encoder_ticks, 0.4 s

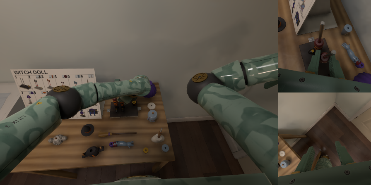R joints 69 -12 59 128 10 -162 -173, 353 -476 374, 28 -18 -94, -51 -86 1, 52. L joints 68 -3 -98 56 78 -113 -14, 530 73 117, 30 51 -81, 87 -50 1, 22. Torso joints 390. Base. Head -3 52. Camera 123 -4 680, 61 -4 -79, -6 -100 0
2834,1913,2718,3503,2166,207,77,52,2825,2015,936,2686,2941,759,1890,22,390,0,0,2048,2011,2640

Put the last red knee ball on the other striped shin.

2834,1913,2718,3502,2166,207,78,52,2826,2016,938,2688,2941,763,1888,36,390,0,0,2048,2010,2640
